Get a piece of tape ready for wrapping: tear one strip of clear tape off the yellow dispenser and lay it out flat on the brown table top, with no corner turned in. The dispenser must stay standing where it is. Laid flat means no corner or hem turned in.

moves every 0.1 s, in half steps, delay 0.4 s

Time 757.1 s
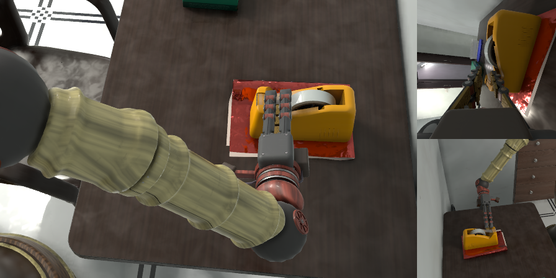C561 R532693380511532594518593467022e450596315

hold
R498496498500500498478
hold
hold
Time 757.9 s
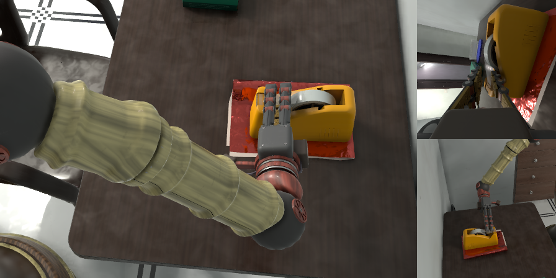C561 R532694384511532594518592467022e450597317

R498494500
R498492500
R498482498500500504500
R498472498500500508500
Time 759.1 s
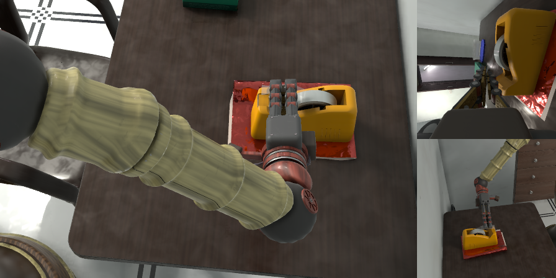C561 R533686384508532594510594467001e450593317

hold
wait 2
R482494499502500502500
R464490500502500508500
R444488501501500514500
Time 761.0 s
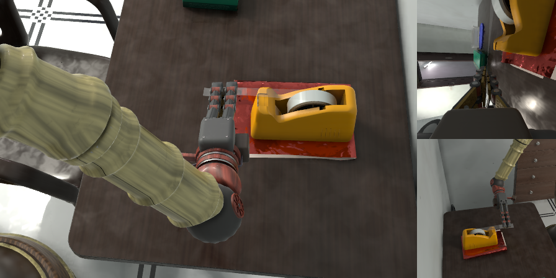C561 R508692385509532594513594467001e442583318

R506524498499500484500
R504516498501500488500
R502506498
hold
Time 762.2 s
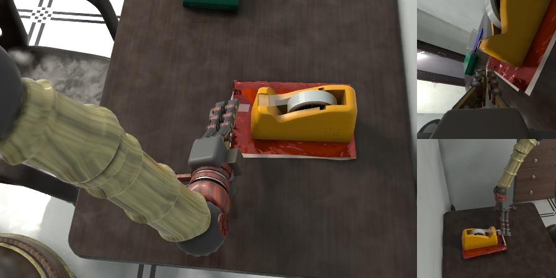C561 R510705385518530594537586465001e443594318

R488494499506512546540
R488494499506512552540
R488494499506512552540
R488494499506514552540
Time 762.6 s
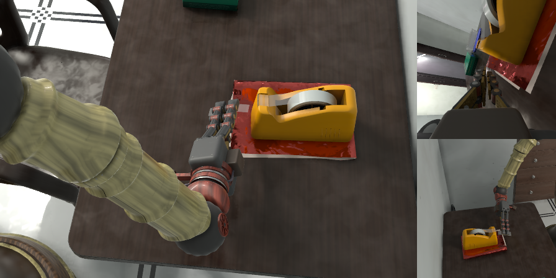C561 R509705385517531594530589466001e443594318

R486494499506514552540
R488492499508514552540
R488492499508514552540
R488494499506512552536
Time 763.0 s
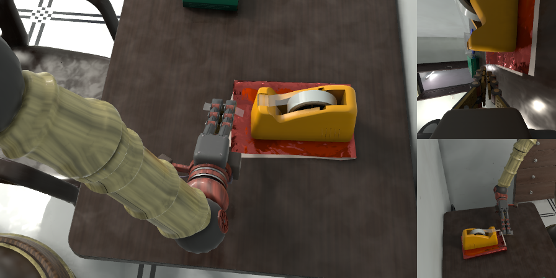C561 R507705385514533593495595468001e444592319

R488494499506512552500
R488494499506514552500
R486494499506514552500
R490492500506512550500
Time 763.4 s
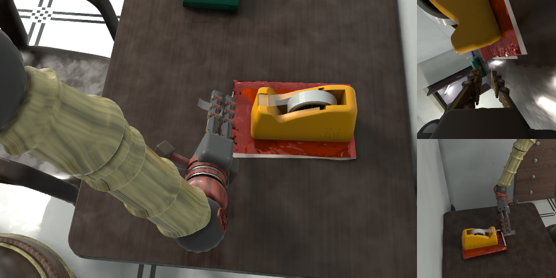C561 R505704385511533594457587475029e446590319

R488494497508512550500
R488496497506512548500
R488498499506512544500
R486502499503508528500
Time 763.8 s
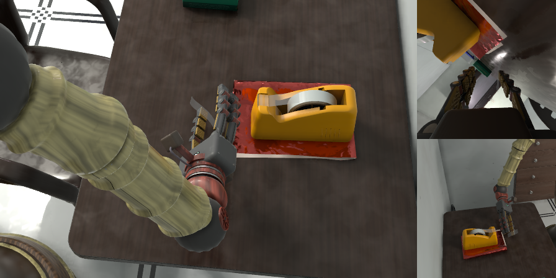C561 R503704385508533594426565483056e447589319

R484508499
R490506498
hold
hold
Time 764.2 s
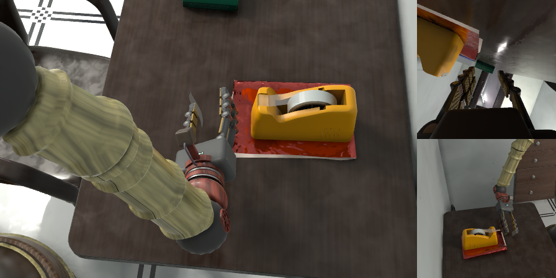C561 R501704385505531595407537492056e448590318

hold
hold
R496500500
R492504500
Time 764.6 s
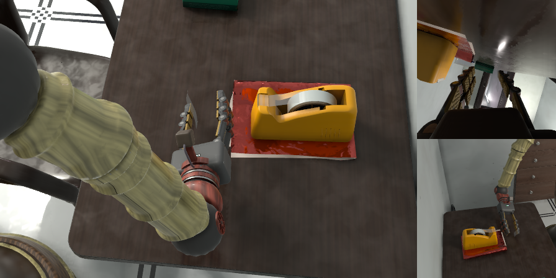C561 R499706385505531595406532494056e448590318

R490506498
R492506498
R492506498
R492506500
R492506498
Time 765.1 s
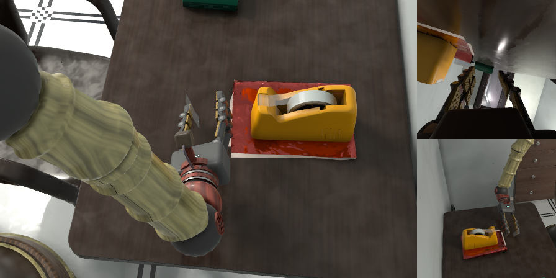C561 R499707385504531595406532494056e448591318

R492506498
R492506498
R492506500
R492506498
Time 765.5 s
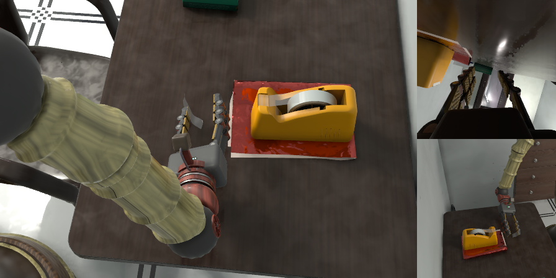C561 R498709385505531595406532494056e449592318

R492506498
R492506498
R490506500
R498496498
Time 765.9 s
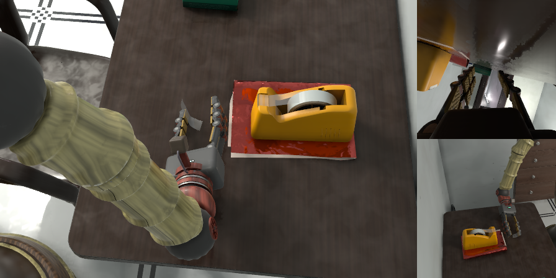C561 R496711385505531595406532494056e449594318

hold
hold
hold
hold
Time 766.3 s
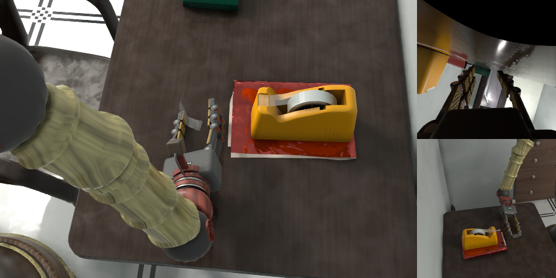C561 R495712385504531595406532494055e449595318

hold
R496496500
R492494502
R486494503
R478494505
R474494507
R472494507
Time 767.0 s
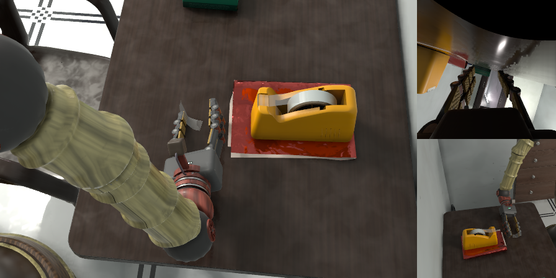C561 R496712385505531595406532494056e449595318

R468496509
R466498508
R465496510
R466496508
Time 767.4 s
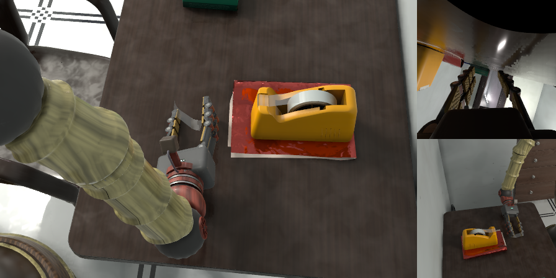C561 R492711386505531595406533494056e448593319

R472496505502500502500
R484496491502502510500
R495500478501506520500
R501498472501508526500
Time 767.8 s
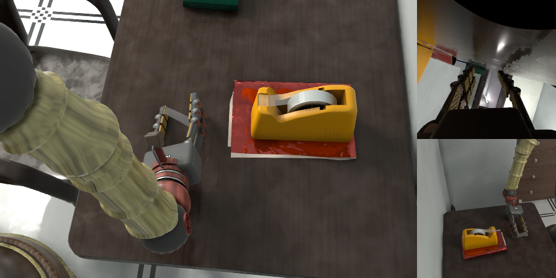C561 R486712388505531595406533494056e446591321

R501500474501508524500
R501500482501504514500
R499502488
hold
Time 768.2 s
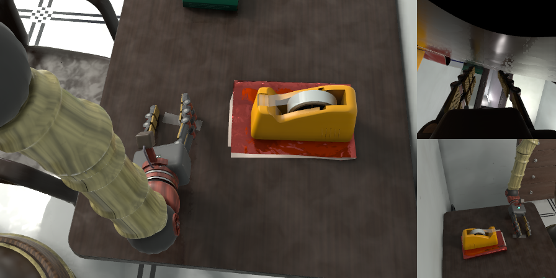C561 R482712387505531595404526496056e446591320

hold
hold
R490498504
R482498509
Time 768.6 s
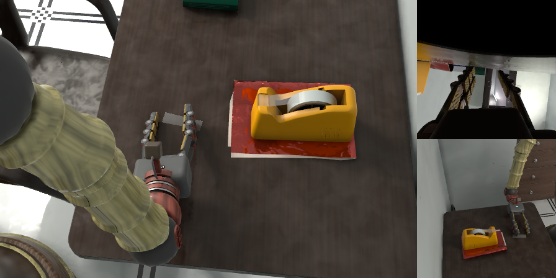C561 R483713383504531595401515499056e447592317

R469498511
R460498508
R454498508
R454498510
R454498510
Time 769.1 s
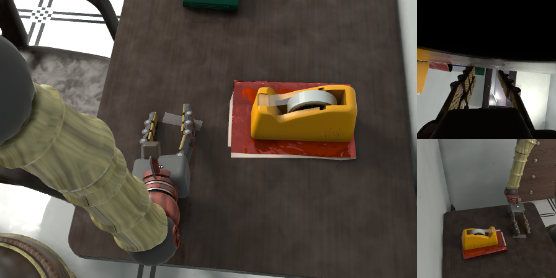C561 R482713384504531595401515500056e447592317

R456496510500500500500
R462488504
R472478495500500500537
R487462473
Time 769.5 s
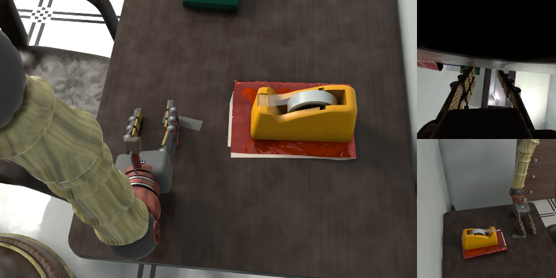C561 R474713386505531595401515500056e445590319

R496452450
R509442426
R518442411
R524448409
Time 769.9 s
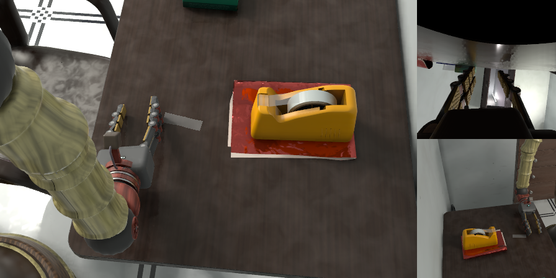C561 R466711387505531595401516500056e443587320

R524456417
R517470439
R512480460
R505490482
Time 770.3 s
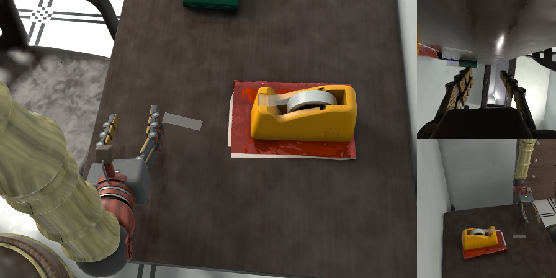C561 R467701374505531595401515501073e440578309

R500494494
hold
hold
R498496498
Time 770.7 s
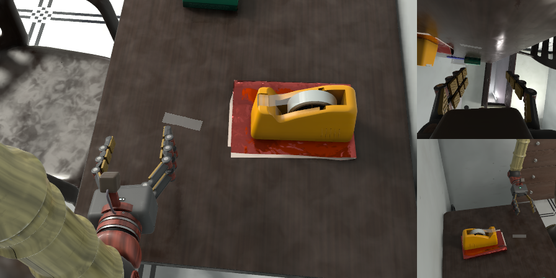C561 R471695361505531595401515500093e438574300

hold
hold
hold
hold
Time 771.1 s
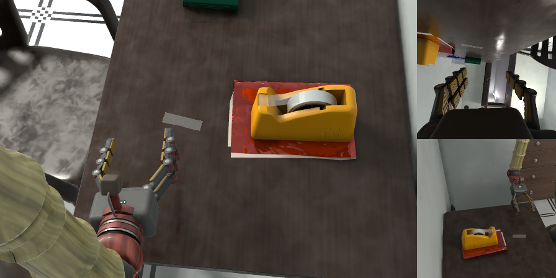C561 R471695360505531595401515500093e438573300

hold
hold
hold
hold
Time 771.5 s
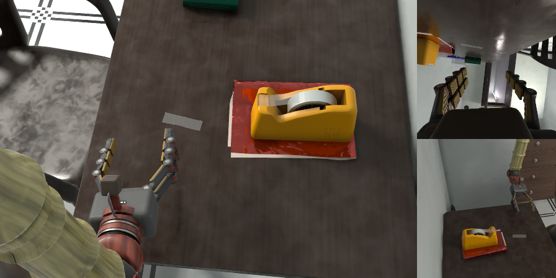C561 R471695360505531595401515500093e438573300

hold
hold
hold
hold
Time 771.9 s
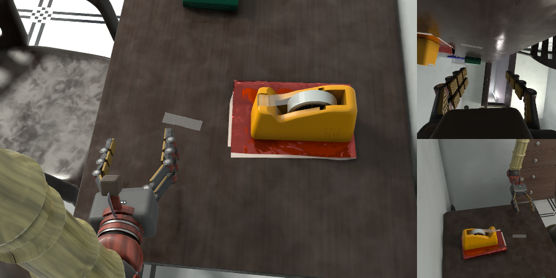C561 R471695360505531595401515500093e438573300

done
